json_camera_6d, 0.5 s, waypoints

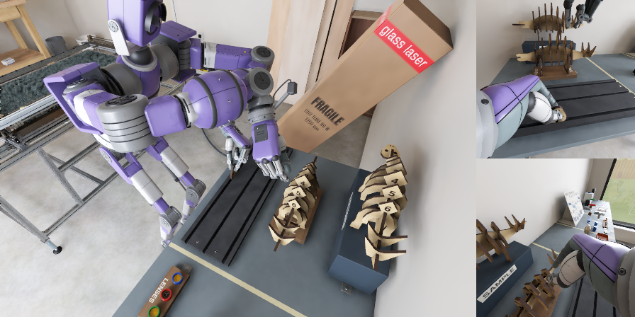R 118 35 603, 50 72 49, -29 67 -68, 6, tips 15 32 124, 16 62 125, 7 44 73, -10 40 66. L -15 27 831, -19 96 22, -93 -24 28, 0, tips 15 -39 125, 16 -56 126, 6 -44 71, -10 -40 63. Base. Camera 640, -2 -72 -70
{"right": {"position": [0.118, 0.035, 0.603], "rotation": [0.817, -0.193, -0.543, -0.293, 0.672, -0.680], "gripper": 0.006, "thumb": [0.015, 0.032, 0.124], "index": [0.016, 0.062, 0.125], "middle": [0.007, 0.044, 0.073], "ring": [-0.010, 0.040, 0.066]}, "left": {"position": [-0.015, 0.027, 0.831], "rotation": [-0.322, 0.148, -0.935, -0.929, -0.242, 0.281], "gripper": 0.000, "thumb": [0.015, -0.039, 0.125], "index": [0.016, -0.056, 0.126], "middle": [0.006, -0.044, 0.071], "ring": [-0.010, -0.040, 0.063]}, "base": [0.000, 0.000, 0.000]}

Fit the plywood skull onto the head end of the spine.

{"right": {"position": [0.040, 0.055, 0.586], "rotation": [0.865, -0.415, -0.282, 0.094, 0.685, -0.722], "gripper": 0.006, "thumb": [0.015, 0.031, 0.125], "index": [0.015, 0.062, 0.125], "middle": [0.007, 0.044, 0.074], "ring": [-0.010, 0.040, 0.065]}, "left": {"position": [0.008, -0.003, 0.838], "rotation": [-0.083, 0.078, -0.993, -0.961, -0.272, 0.059], "gripper": 0.000, "thumb": [0.016, -0.046, 0.122], "index": [0.017, -0.048, 0.124], "middle": [0.006, -0.044, 0.067], "ring": [-0.010, -0.041, 0.060]}, "base": [0.000, 0.000, 0.000]}
